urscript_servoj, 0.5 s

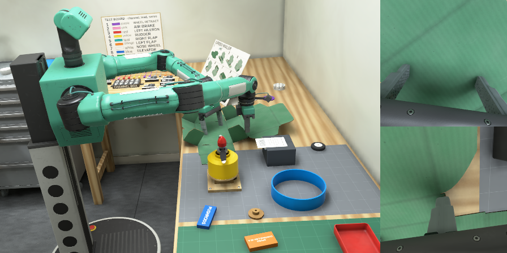R joints 96 14 -108 62 -78 78 -129, 734 -81 62, 1 -1 -100, -9 -100 1, 0. L joints 83 29 -94 97 80 -74 19, 609 67 16, 11 -13 -98, -77 -64 0, 104. Torso joints 607. Base. Camera 346 -1496 809, 9 89 -44, 99 -13 -7
servoj([1.6774, 0.2382, -1.8865, 1.0789, -1.3548, 1.3659, -2.2481]) # right
rq_move(255) # right
servoj([1.4563, 0.5108, -1.6344, 1.6893, 1.3966, -1.2971, 0.3275]) # left
rq_move(14) # left
set_torso([0.607])
set_base([0.000, 0.000, 0.0000])

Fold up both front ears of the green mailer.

servoj([1.8104, 0.3767, -1.9399, 1.5508, -1.5673, 1.2278, -1.8787]) # right
servoj([1.4447, 0.5070, -1.6447, 1.6824, 1.3818, -1.2859, 0.3259]) # left
set_torso([0.606])
set_base([0.000, 0.000, -0.0001])
